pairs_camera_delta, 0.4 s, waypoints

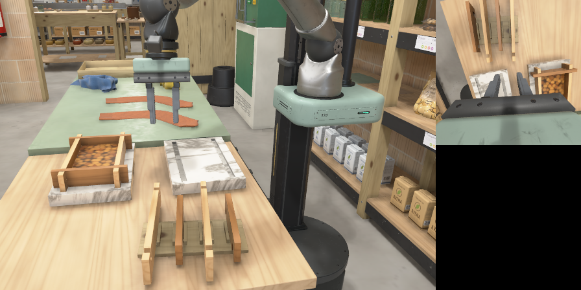R -112 -58 768, 1 98 21, -99 4 -10, 36. Camera 443, 1 -92 -39

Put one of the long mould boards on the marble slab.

position x=-11 y=+136 z=-62 rotation rx=-4.0 ry=+1.8 rz=+0.4
